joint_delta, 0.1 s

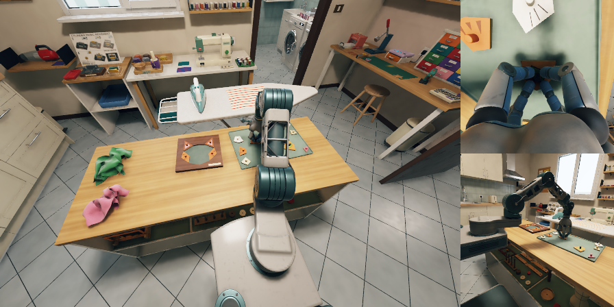R joints 15 0 47 83 0 50 49, 663 -165 34, 0 0 -100, 43 -90 0, 22, tips 0 -20 157, 20 0 157, 0 21 158, -21 0 158. Torso joints 566. Base. Camera 14 147 751, 61 -13 -78, -21 -98 0

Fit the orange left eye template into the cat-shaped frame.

R500500500500500500500495t500504500i495500500m500495500r505500500 B500500500
